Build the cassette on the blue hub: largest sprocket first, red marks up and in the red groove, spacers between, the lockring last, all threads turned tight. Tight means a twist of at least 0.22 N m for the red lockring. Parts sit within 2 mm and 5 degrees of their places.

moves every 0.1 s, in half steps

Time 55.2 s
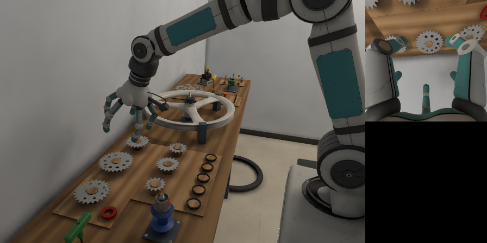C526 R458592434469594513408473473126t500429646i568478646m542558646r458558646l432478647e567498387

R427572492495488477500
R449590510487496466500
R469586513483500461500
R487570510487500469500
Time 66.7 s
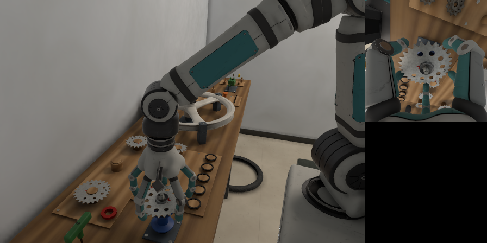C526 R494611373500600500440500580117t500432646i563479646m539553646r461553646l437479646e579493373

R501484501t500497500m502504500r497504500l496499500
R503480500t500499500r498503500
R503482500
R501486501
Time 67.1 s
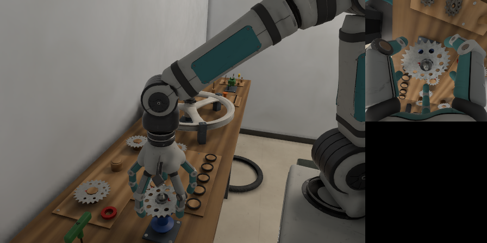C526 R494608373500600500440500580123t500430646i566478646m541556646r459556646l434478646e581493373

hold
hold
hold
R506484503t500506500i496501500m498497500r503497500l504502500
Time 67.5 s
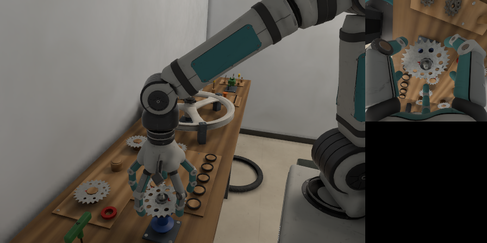C526 R494607373501600500440500580123t500430646i566479646m541556646r459556646l434478646e581493373

R507472504t500509500i493502500m496494500r505494500l507503500
R512468513500498503500t500512500i490503500m494491500r506492500l510504500
R519476520498498504500t500509500i489504500m493490500r506491500l511503500
R526484525500496508500i489504500m493490500r507491500l511503500
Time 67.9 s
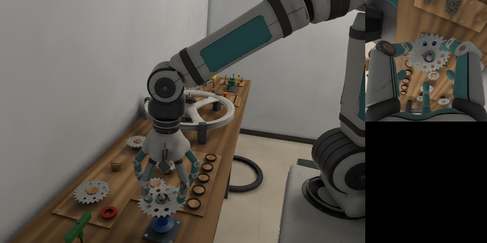C526 R496601376498600499439499579100t500443646i555482646m534547646r466547646l445482646e587492373

R530492529503494511500t500503500i489504500m493491500r507490500l511503500
R532496531502492514500t500504500i489504500m493491500r507490500l511504500
R532498531502490514500t500507500i489504500m493490500r507490500l511504500
R530500529504488516500t500510500i489503500m493490500r507490500l511504500
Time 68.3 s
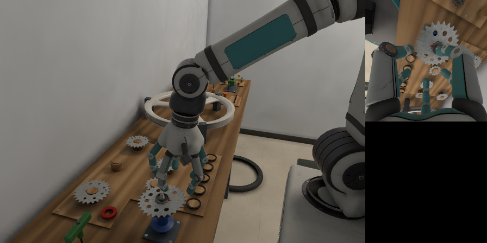C526 R502601382488599501434491575077t500449646i542487646m526536646r474536646l458486646e598492373

R530504529505488514500t500511500i489503500m493491500r507490500l511504500
R530506529505488511500t500511500i496501500m497496500r503496500l504501500
R528510529505486509500t500511500i496501500m497496500r503496500l505501500
R526514528506486503500t500501499i497501499m498497499r502497499l503501499
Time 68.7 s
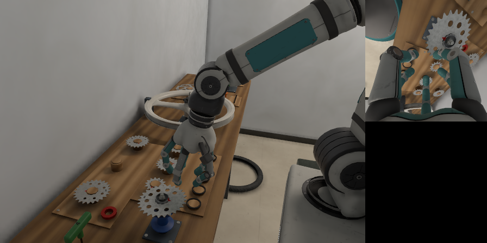C526 R508603388480598503428483568057t500462646i535488646m521529646r479529647l466489646e608492371

R525518526506486500500t500502499i492503498m496494498r505494498l508503498
R522524523504488499500t500502500i498501500m500499500r501499500l501501500
R518530519504488496500
R514534517503488492500t500503501m501502501r498502501l498499501
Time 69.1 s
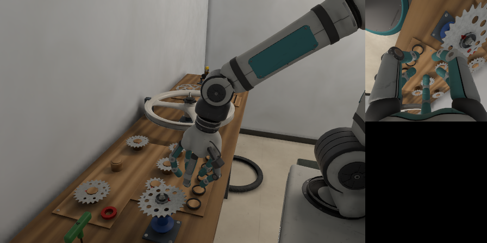C526 R512608392481598504422483560052t500464646i532490646m520527646r481526646l468490646e608492370

R510536513500486489500t500501500i498501500m498498500r501498500l502500500
R507538510499486484500t500502499i495502499m497496499r503496499l505501499
R504538507498488483500t500501500i499500500m500499500r500499500l501500500
R503538506498490483500i502499501m502502501r498502501l498499501
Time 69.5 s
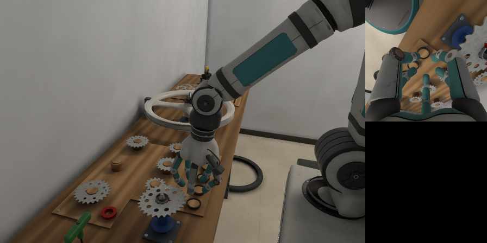C526 R514617394492600502415493552048t500466646i529491646m518525646r482525646l471490646e598492373

R503538506498492486500m502503501l497499501
R503538503497494489500
R503538503499496493500
R501532501r500501500
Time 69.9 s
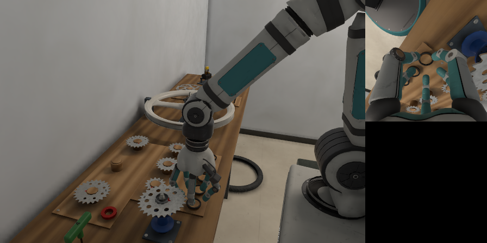C526 R514625394500600500413500549052t500466646i532490647m520527647r480527647l468489647e587492376

R501524501
R503514500
hold
hold
hold
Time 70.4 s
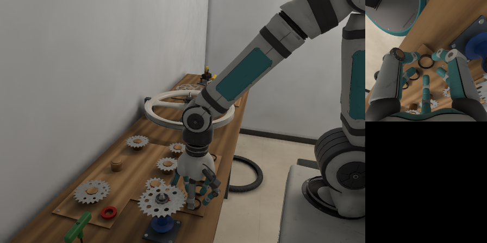C526 R514628394500600500413499549052t500466646i532490647m520527647r480527647l468489647e584493376

hold
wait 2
R501512501
R501524501
R501526501499500499500
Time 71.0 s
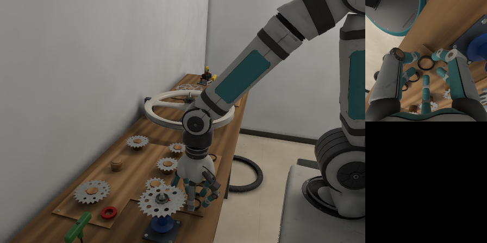C526 R514630394500600500413499549052t500466646i532490647m520527647r480527647l468489647e581493377

R501518501
hold
hold
hold
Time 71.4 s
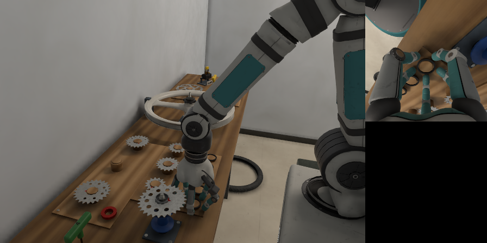C526 R514633394500600500413500549052t500466646i532490647m520527647r480527647l468489647e579494378

Rt500503500i496501500m498497500r502497500l503501500
Rt500505500i495502500m497496500r503495500l505502500
Ri495502500m497496500
Rt500501499i498501499m499499499r501498499l502501499
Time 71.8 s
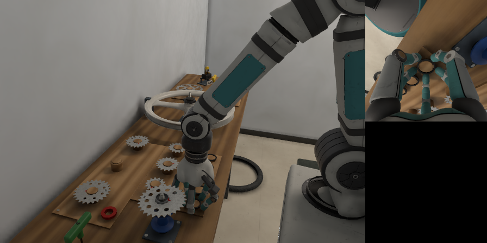C526 R514633394500600500413500549044t500470646i528491647m518524647r482524647l472491647e579494378

R501500501t500503499i494502498m497496498r503496498l505502498
Rt500503499m497496498r503496498
hold
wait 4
R503496500
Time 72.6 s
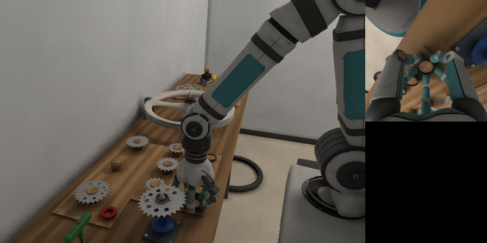C526 R514633394500600500413500549040t500472646i526492646m516522646r483522646l473491646e579494378

R503490500
R501482501
R500466500500500503500
R499446499501500507500
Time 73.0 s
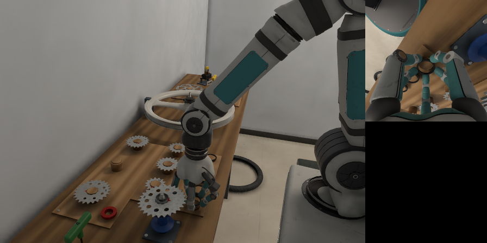C526 R514629394500600500413500549040t500472646i526492646m516522646r483522646l473491646e582493377

R499426496504498513500
R496410490505500523500
R488402481505500526500
R475404471502500520500
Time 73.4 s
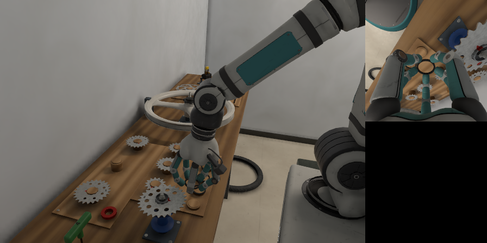C526 R512611392485599503414485548040t500472646i526492646m516522646r483522646l473491646e603492372

R460422458500500511500
R445444445496500504500
R438472440493500493500
R439500442495500480500
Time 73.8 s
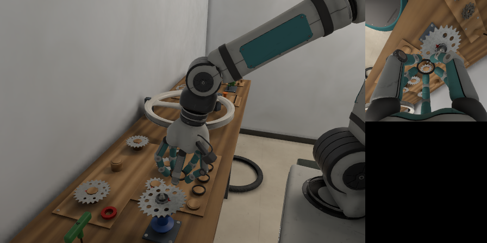C526 R501599381482598502414484549040t500472646i526492646m516522646r483522646l473491646e603492372

R450522453496500476500
R467534468498498477500
R483534485498500483500
R496528496497500491500
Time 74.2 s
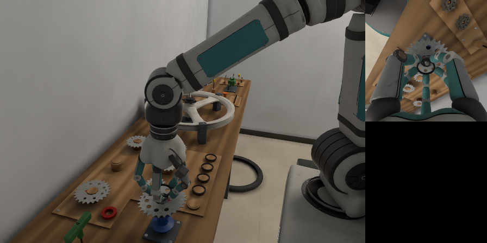C526 R494605373499600500413499549040t500472646i526492646m516522646r483522646l473491646e583493373

R500520500
R500514500
R500508500500498500500
R503502500500494500500l504501499
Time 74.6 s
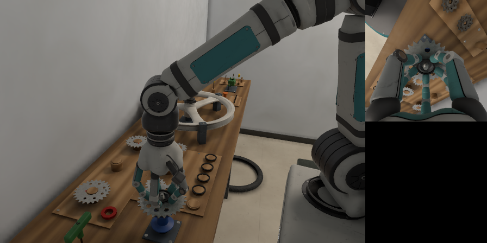C526 R493608373500600500412500548040t500472646i526492646m516522646r483522646l473491646e580493373

R504502502500498500500
R504502502501508501500
R506502503r503497499
R507502502500498500500
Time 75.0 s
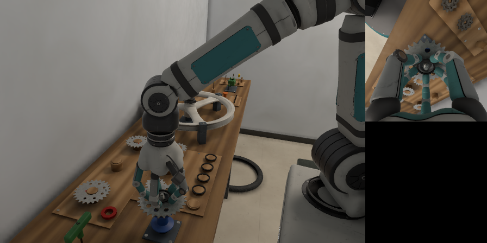C526 R493608373500600500413500550040t500472646i526492646m516522646r483522646l474491646e581493373

R506502500500492500500
hold
hold
hold
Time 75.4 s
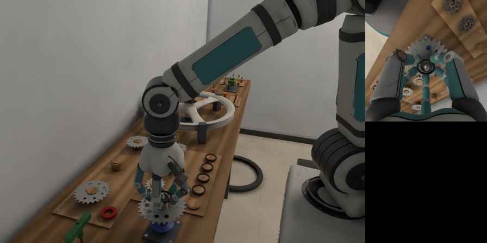C526 R494609373500600500412500547040t500472646i526492646m516522646r483522646l473491646e581493373

R501500501
R500502500
R500506500
R500508500l504502498
